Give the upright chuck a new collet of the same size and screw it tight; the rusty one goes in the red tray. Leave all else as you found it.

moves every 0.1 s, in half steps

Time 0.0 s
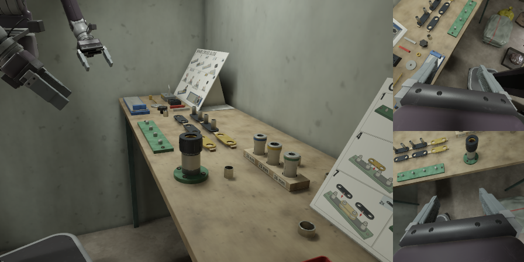C519 R426537412564573523534500406094e383428413 L398535561548573452423511438094e349429573

R498498502 L498498502
B499497500
B498490500
B496481500
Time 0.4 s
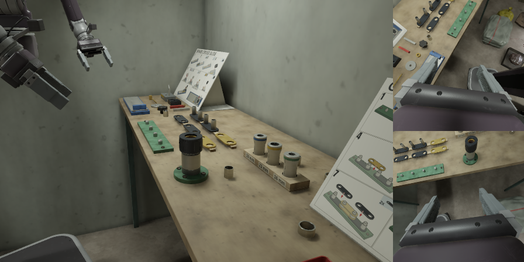C519 R427537410564573523534499406094e384428411 L399535560548573452423510438094e349429571

R501502494 B494471500
B491462500
B490453501
B488447501
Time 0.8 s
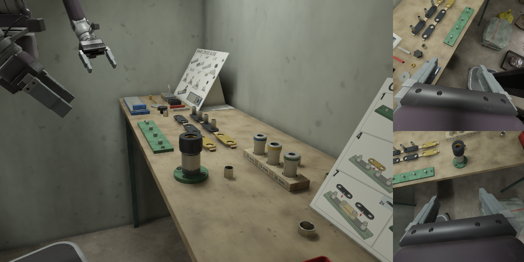C519 R435537394564573523534499406094e392428397 L407535543548573452423511438094e357429557

B487442501
L500500498 B486438500
B486436500
B486435500
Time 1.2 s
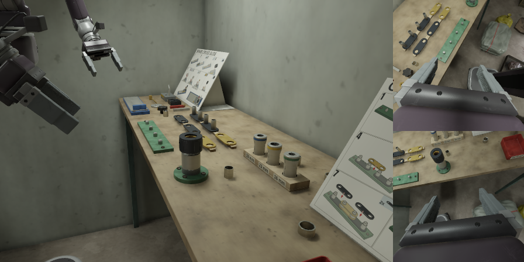C519 R448537370564573523534500406094e404428373 L420535519548574453423511437094e369429534

B487436501
B487438501
B487443501
B488448500
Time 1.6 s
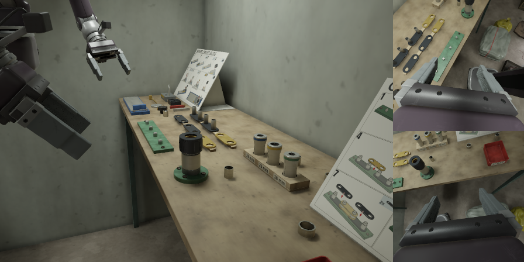C519 R461538346564573523534500406094e417428350 L433535495548574453423511437094e381429510

B490455500
B492462500
B494471500
B496480500
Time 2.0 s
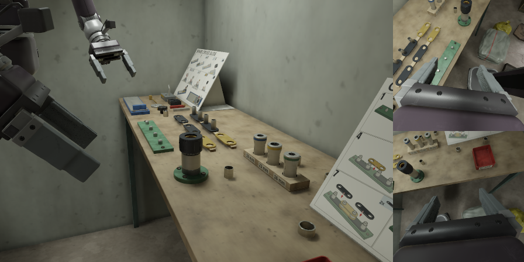C519 R468538333564573523534500406094e425428335 L440535481548574453423511437094e389429495

B498491500
hold
hold
hold
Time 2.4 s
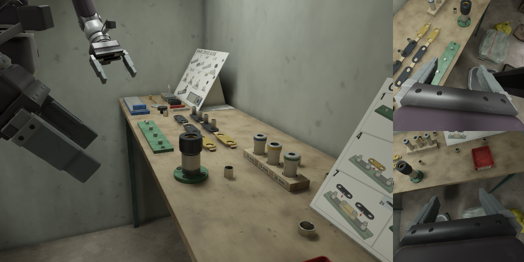C519 R468537333564573523534499406094e426427333 L440535481549573453423511437094e390429493

hold
hold
hold
hold
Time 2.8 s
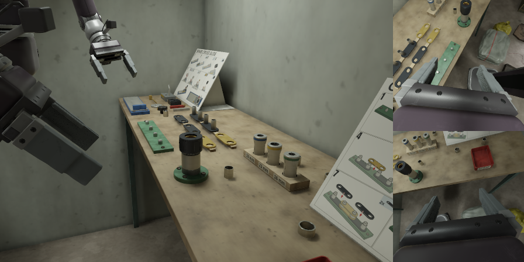C519 R469538332564573523534500406094e426428332 L440535481548574453423511437094e391429493

hold
R510500537497498508500
R523502572494494517500
R532504597492492521500
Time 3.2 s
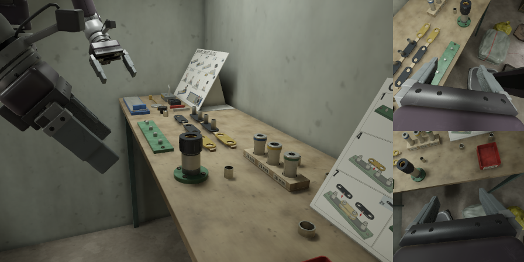C519 R472538341558579523537500407094e431425338 L440535481549574453423511437094e391429493

R537504611492490525500
R538504617493490527500
R536502619493490527500
R536502617492490525500
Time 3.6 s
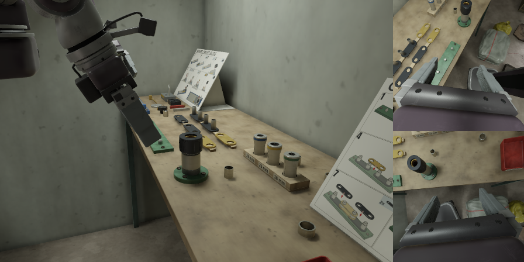C519 R481539366539590521543502410094e445420358 L440535481548574453423511437094e391429493

R538504615492490525500
R540506613491490525500
R537510607491490525500
R528510582492492519500
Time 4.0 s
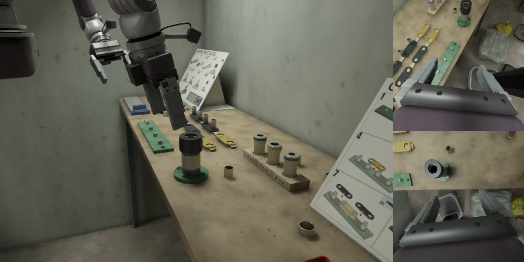C519 R489541389520597516548504413094e458418379 L440535481549574453423511437094e391429493

R519508552493494511500
R514506537495496507500
R509506533497498506500
R509506533497498508500
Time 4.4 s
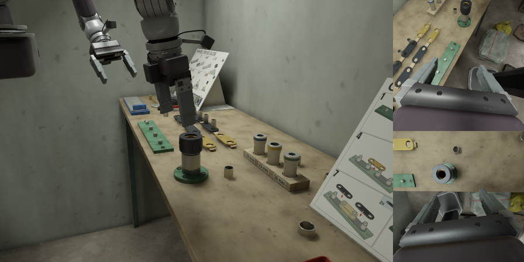C519 R492543397515598512550503413094e465419389 L440535481549574453423511437094e390429493

R511508533495496509500
R511508531495496507500
R513506529495498507500e509512529 Le500500500
R513504527495500507500e499514526
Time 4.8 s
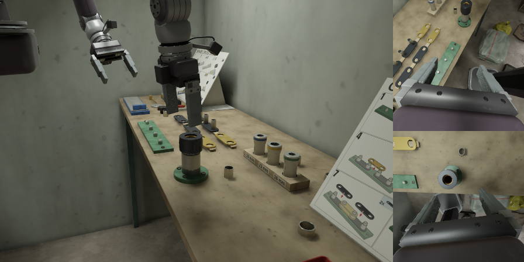C519 R494546404509599509552503415094e470422395 L441535481548574453423511437094e391428493

R506504523493500507500
R508500523490498505500
R509508527492498505500
R512512535493498509500
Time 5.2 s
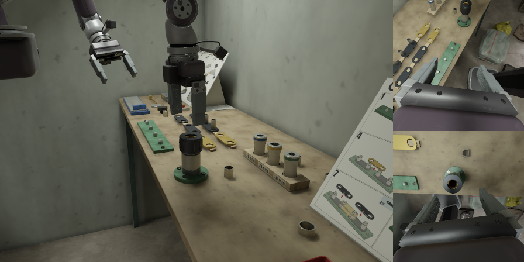C519 R497548410504600503553501415094e470425401 L440535481549574453423511437094e390429492

R512512535491498509500
R506506519494498505500
R501500506
hold
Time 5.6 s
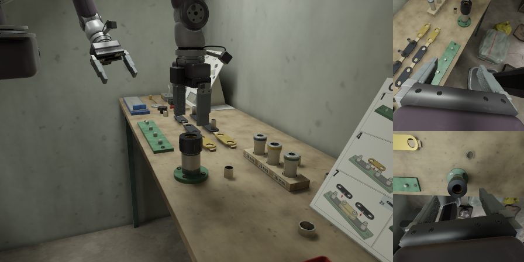C519 R498549414500600500554500416094e471428405 L440535481548574453423510437094e390429492

hold
hold
hold
hold
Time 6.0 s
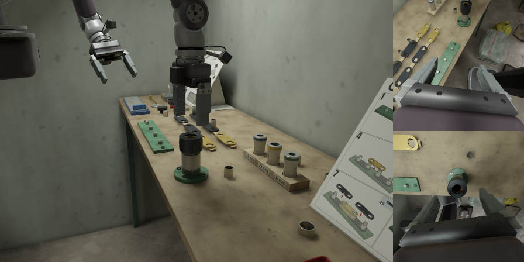C519 R498549414500600500554500416094e471428405 L440535481548574453423510437094e390429492

hold
R496496498
hold
R496496498
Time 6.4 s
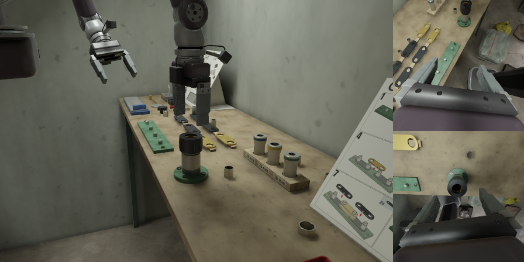C519 R498549414500600500554500416094e471428405 L440535481548574453423510437094e390429492

hold
hold
R498520502500502500481
R498542502
R498554502500504500500
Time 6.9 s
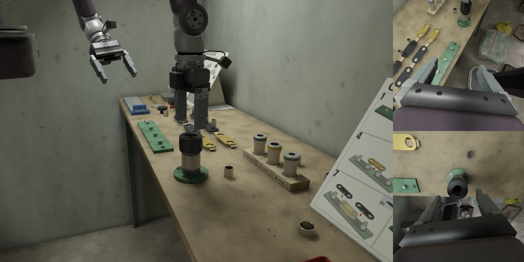C519 R498553414500600500553500415075e473431406 L440535481549574453423511437094e390429492

R498556502
R496550502500504500500
R496542502
R496532500500502498500
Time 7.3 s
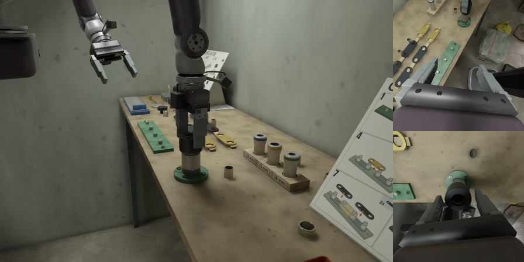C519 R498565415499600500551500414075e478441408 L440535481548574453423510437094e390429492

R498522500500502498500
R498510500
R498502500
hold
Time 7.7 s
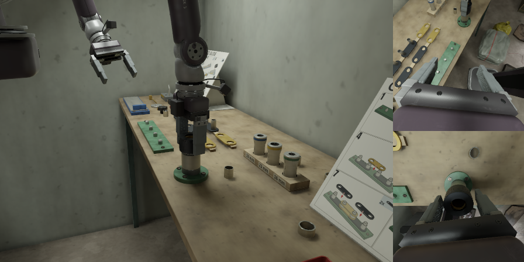C519 R498568415500600500550500413075e479444409 L440535481548574453423510437094e390429492

hold
R498498500500494500460
R498498500500482500460
R498498500500442500460
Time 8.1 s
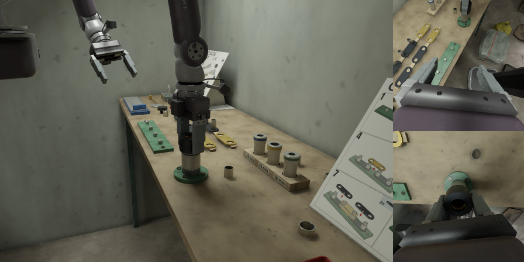C519 R498568415500600500559500419058e479444409 L440535481548574453423510437094e390429492

R496498500500400500490
R496498500500382500490
R496498500500378500490
R496498500500378500500
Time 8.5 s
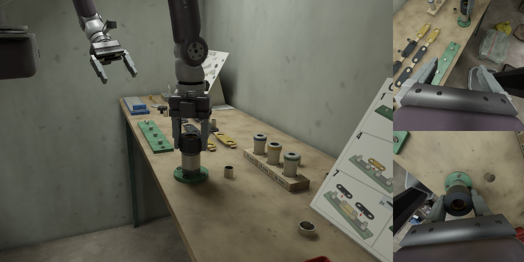C519 R498568415500600499600499492058e479444409 L440535481548574453423510437094e390429492

R496498500500378502500
R496498500500378502500
R494498501500380502500
R494498499500380502500
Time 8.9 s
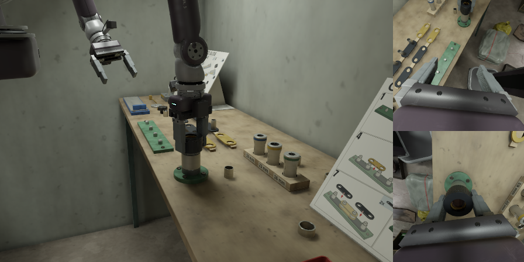C519 R499568415501600500569500573058e479444409 L440535481548574453423510437094e390429492

R494498499500380502500
R494498499500378502500
R494498499500378502500
R494498499500380502500
